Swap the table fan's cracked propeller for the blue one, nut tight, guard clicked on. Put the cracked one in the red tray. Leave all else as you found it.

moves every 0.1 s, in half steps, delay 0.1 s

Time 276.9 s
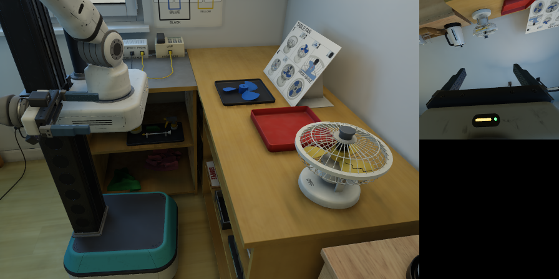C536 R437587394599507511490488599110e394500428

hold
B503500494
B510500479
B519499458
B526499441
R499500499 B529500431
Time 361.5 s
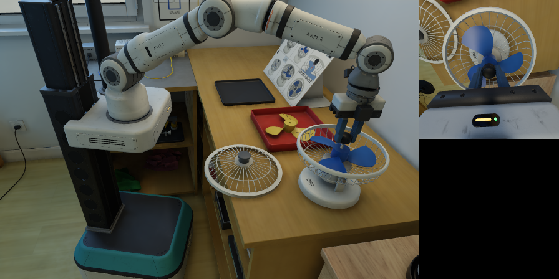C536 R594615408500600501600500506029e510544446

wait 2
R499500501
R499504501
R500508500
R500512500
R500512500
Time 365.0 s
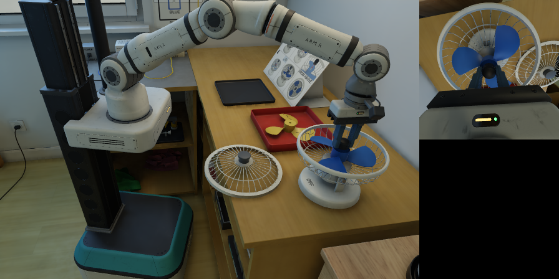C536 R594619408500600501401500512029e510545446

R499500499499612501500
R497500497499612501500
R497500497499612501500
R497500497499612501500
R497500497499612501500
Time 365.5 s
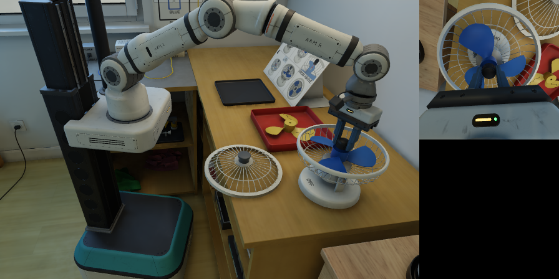C536 R594619408500600500459500591029e510545446

R497500500499604501510
R497500500499566501500
R497500500500524500500
R497500500500504500500
R499498499500492500500
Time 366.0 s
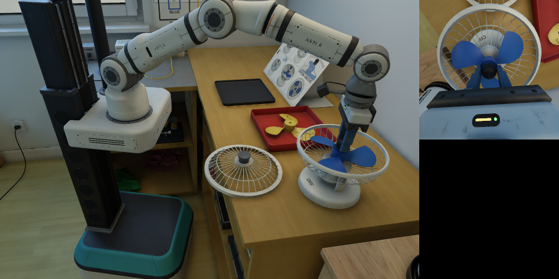C536 R594619408501600500518500598039e510545446

R500500500500452500500
R500500500500412500500
R500500500500392500500
R500498500500386500500
R500500500500386500500
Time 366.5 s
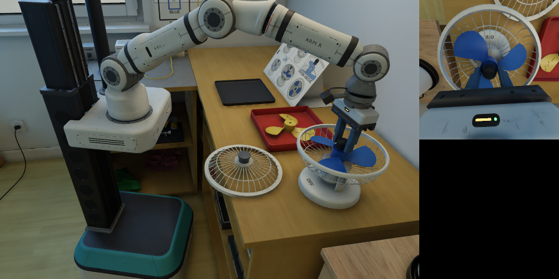C536 R594619408500600500456500590039e510545446

R499500501500386500500
R499500501501386501500
R500498500501388501500
R500500500500388500500
R500498500500386500500
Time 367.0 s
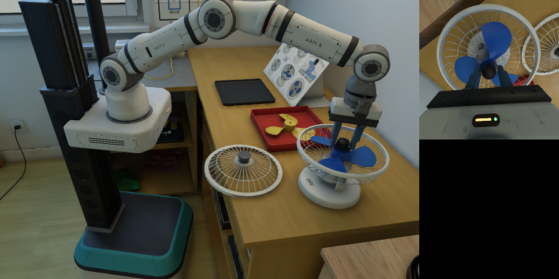C536 R594619408500600500400500507039e510545446

R499498501500386500500
R500500500501386501500
R500500500501386501500
R500500500501388499500
R499498501501388499500
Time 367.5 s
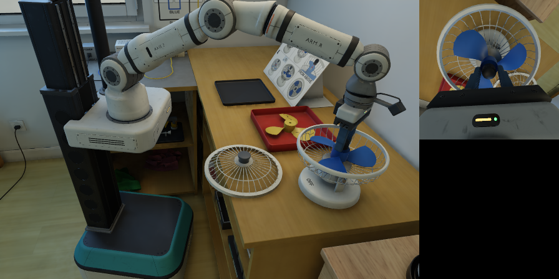C536 R594619408500600500445500417039e510545446

R499498499500386500500
R500500500500386500500
R500500500500386500500
R500498500500386500500
R500500500500388500500
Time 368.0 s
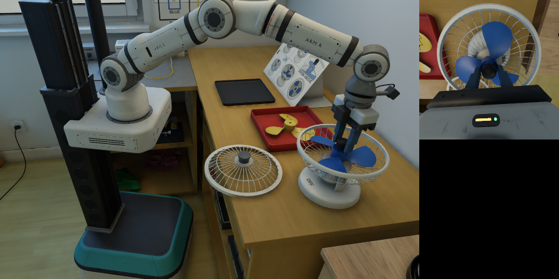C536 R594619408500600500545500411039e510545446

R500500500500388500500
R499500501500386500500
R499498501500386500500
R500500500500386500500
R500500500500386500500
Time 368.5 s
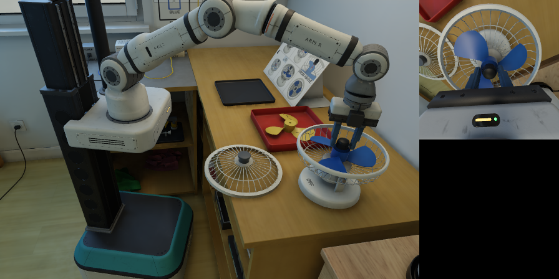C536 R593619408500600500600500494039e510545446

R500500500500394500500
R500498500500434500500
R500500500500476500500
hold
R499500499500500500487
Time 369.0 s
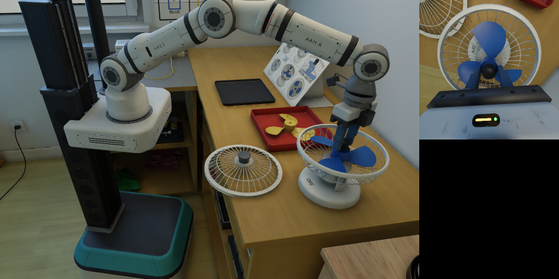C536 R594619408500600500585500553039e510545446

hold
hold
hold
hold
hold
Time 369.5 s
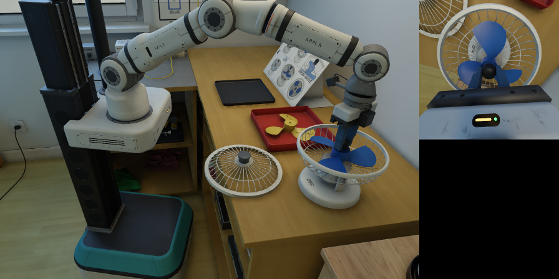C536 R594619408500600500585500553030e510545446

R499498501500500500496
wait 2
R499500501500548500500
R499500501500594500500
R499500501500612500500
R499500501500614500500
R499500501500614500500
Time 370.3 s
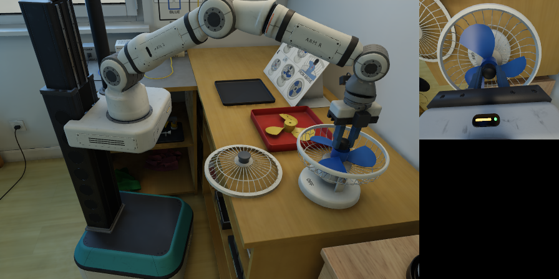C536 R594619408500600500600500491030e510545446

R499500501500612500500
R499500501500612500500
R499500501500614500500
R500500500499614501500
R500500500499614501500
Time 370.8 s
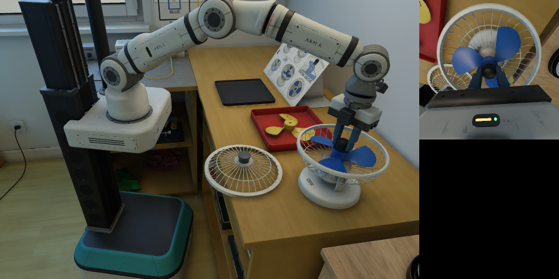C536 R594619408500600500542500409030e510545446

R500500500500614500500
R500500500499614499500
R500500500497614500500
R500500500499614501500
R500500500499612501500
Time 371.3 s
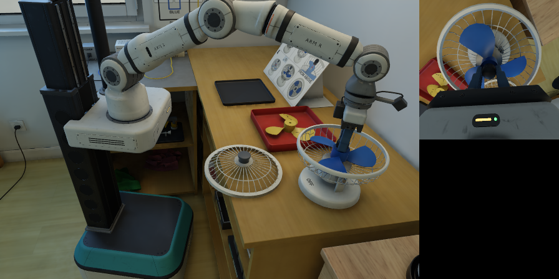C536 R594619408500600500442500419030e510545446

R500500500499612501500
R500500500499614501500
R500500500499614501500
R499500499499614501500
R499498499499614501500
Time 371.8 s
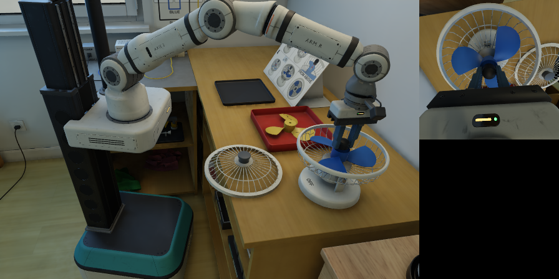C536 R594619408500600500400500509030e510545446

R499498499499614501500
R499498499499614499500
R499498499499614499500
R499498499499614501500
R497500500499612501500
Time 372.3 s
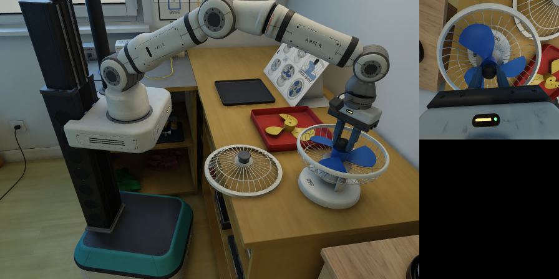C536 R594619408500600500458500591030e510545446

R497500500500606500510
R497498500500568500500
hold
R501500501
R501502501499492501500
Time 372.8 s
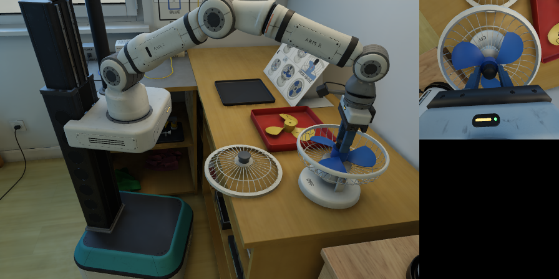C536 R593619408500600501518499598040e510545446

R500500500500454500500
R500498500500412500500
R499498499500390500500
R500500500500386500500
R500500500501386499500
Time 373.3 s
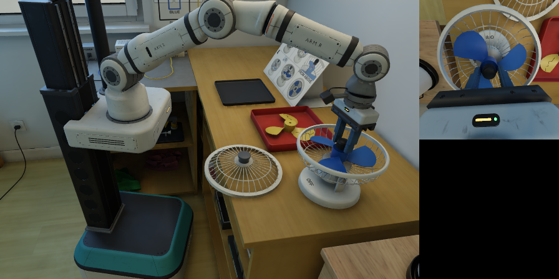C536 R594619408500600500455500589040e510545446

R500500500501388499500
R500500500500388500500
R499500501501386501500
R499500501501386501500
R500498500500386500500
